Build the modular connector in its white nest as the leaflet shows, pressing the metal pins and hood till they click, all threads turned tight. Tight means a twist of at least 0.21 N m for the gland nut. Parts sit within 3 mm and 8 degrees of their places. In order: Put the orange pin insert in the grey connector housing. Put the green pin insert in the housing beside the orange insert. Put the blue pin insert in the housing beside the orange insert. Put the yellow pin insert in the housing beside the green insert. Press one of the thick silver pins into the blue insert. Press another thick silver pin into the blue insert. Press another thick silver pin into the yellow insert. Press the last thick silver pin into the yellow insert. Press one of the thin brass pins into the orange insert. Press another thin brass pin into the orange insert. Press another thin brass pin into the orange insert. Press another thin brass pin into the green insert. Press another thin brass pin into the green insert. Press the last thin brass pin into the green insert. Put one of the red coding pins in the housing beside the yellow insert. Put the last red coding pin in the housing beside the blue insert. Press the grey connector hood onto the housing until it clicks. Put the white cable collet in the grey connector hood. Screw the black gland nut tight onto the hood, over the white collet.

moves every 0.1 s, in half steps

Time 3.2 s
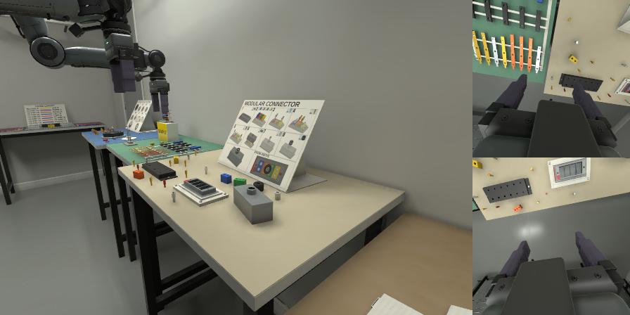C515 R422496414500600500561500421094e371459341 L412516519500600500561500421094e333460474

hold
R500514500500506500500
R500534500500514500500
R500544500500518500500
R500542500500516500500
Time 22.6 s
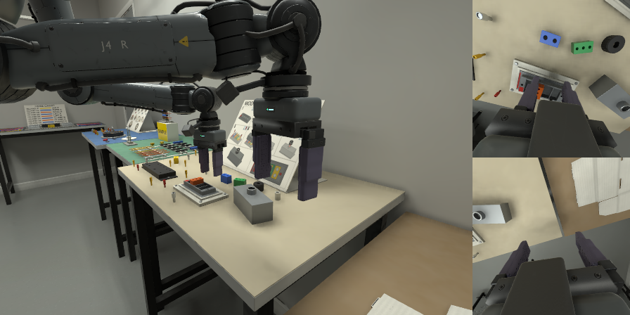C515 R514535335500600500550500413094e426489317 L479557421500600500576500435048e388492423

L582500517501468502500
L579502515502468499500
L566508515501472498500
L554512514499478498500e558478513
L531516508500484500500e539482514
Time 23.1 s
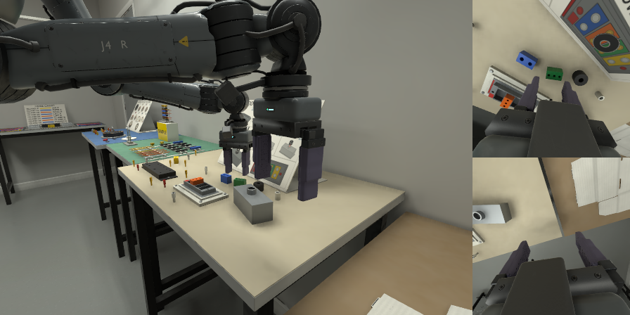C515 R514535335500600500550500413094e426489317 L497559425500600500590500457048e408486426

L514514504e520490511
L502512499500498500500
hold
hold
hold
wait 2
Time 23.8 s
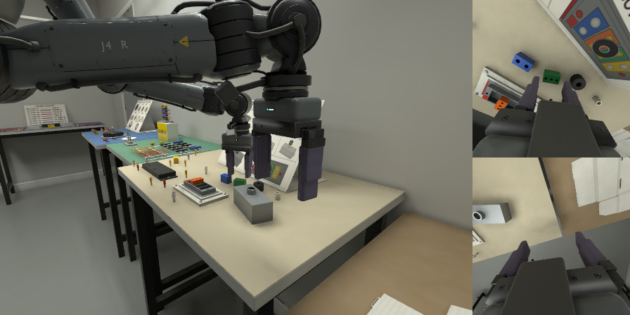C515 R514535335500600500550500413094e426489318 L498561425500600500591500459048e411484427

L500510500499500498500
L500518500
L499522502
L501520502500500500460
L500516500500500500460
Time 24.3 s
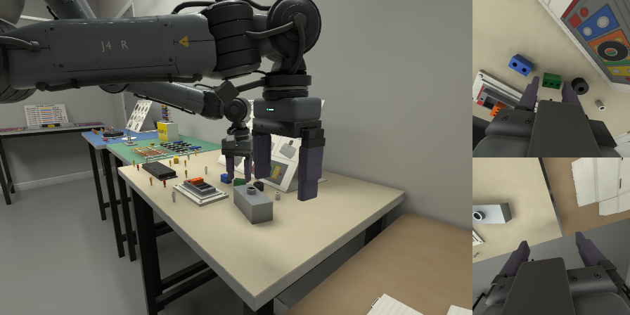C515 R514535335500600500550500413094e426489318 L498565425500600500591500459048e412484428

L501510498499500498460
hold
L500500500500500500462
hold
hold
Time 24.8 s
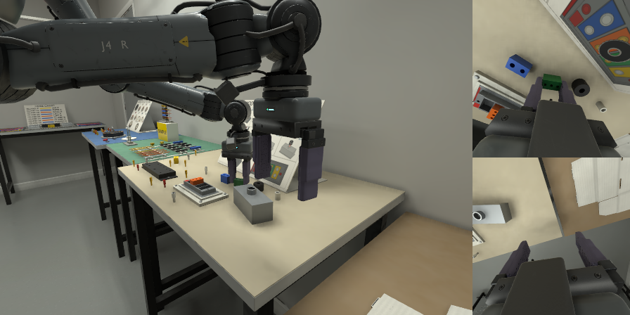C515 R514535335500600500550500413094e426489318 L498567425501600500591499459035e412484428

L500488500500496500500
L498472501500490500500
L494464500500478500500
L491460496501470502500
L485460492501466502500
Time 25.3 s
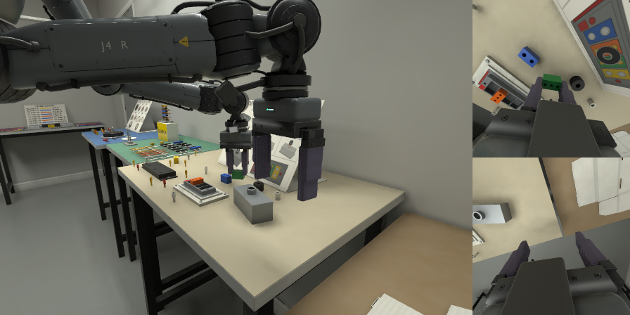C515 R514535335500600500550500413094e426489318 L497558425500600500597500476035e408486426

L480462489500464500500
L471470487500464500500
L465476485500464500500
L462484484500466500500
L460492482501466502500
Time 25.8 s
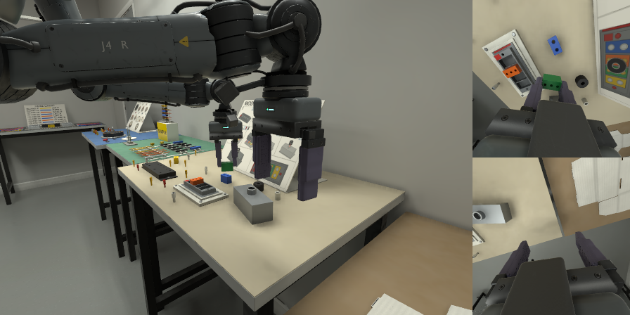C515 R514535335500600500550500413094e426489318 L488551420501600500599499510035e398490422

L459496480501464502500
L459500480500464500500
L459502480500466500500
L458502483500466500500
L460504482500466500500
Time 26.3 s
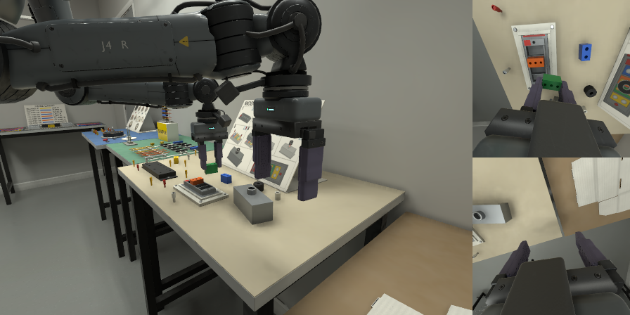C515 R514535335500600500550500413094e426489318 L476551415501600500590499543035e387492422

L462508484500466500500
L469510486500470500500
L478514489501478502500
L488516495501488502500
L496514499500494500500
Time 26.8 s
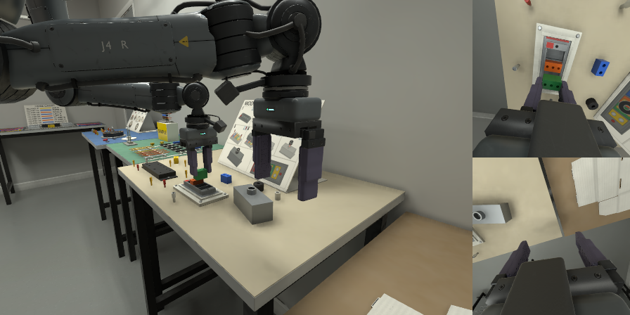C515 R514535335500600500550500413094e426489318 L470555412500600501579500561035e381493422

L498508501
L500504500
hold
hold
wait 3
L500508500
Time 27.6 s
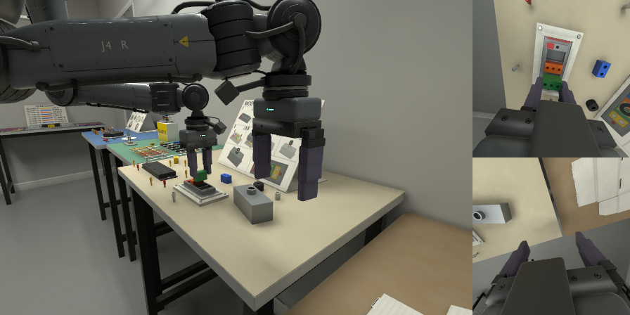C515 R514535335500600500550500413094e426489318 L470555412500600500579500561035e380493421

L502514499
L500516500
L500516500
L500514500
L500510500
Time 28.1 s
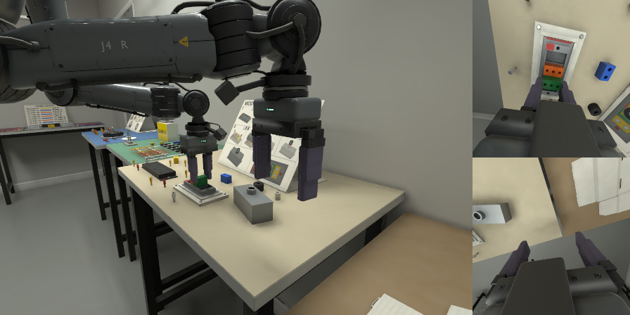C515 R514535335500600500550500413094e426489318 L470560412500600500579500561035e381492420

L500506500
hold
hold
hold
L500506500
L500512500
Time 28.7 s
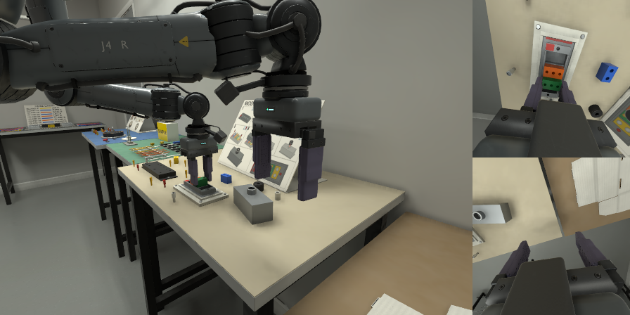C515 R514535335500600500550500413094e426489318 L470561412500600500579500561035e381492420

L500512500
L500508500500500500510
hold
hold
hold
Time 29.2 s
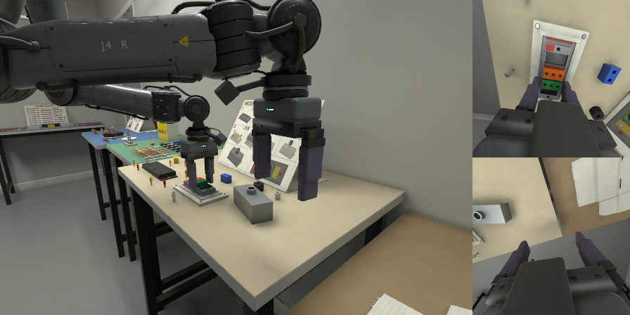C515 R514535335500600500550500413094e426489318 L470563412500600500579500561045e381492420

hold
hold
L500486500500504500503
L502474501500508500500
L507476509500520500500
L511484516500530500500
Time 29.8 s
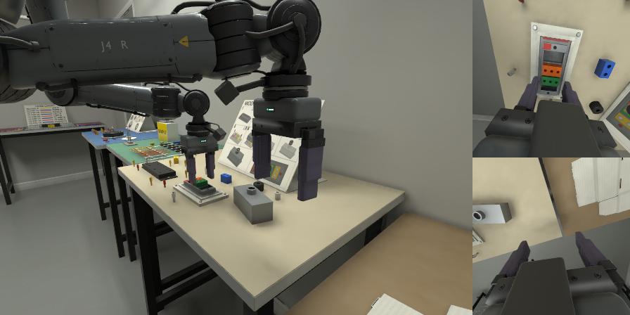C515 R514535335500600500550500413094e426489318 L470559413500600500584500555048e381492421

L512490520500536500500
L514494521499536498500
L514496521500536500500
L514496521500536500500
L516498520500536500500
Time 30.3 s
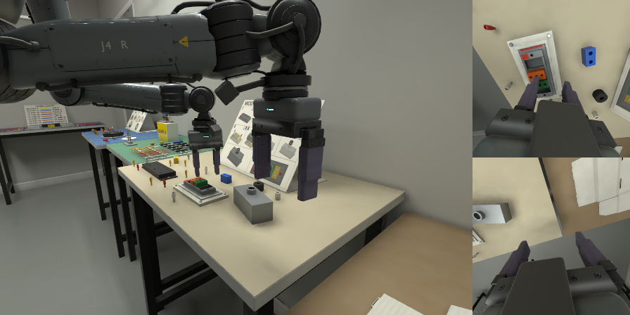C515 R514535335500600500550500413094e426489318 L474557419501600500597499523048e384492422

L515500523500536500500
L515498523500536500500
L515498523500536500500
L514500521500536500500
L514500521500536500500
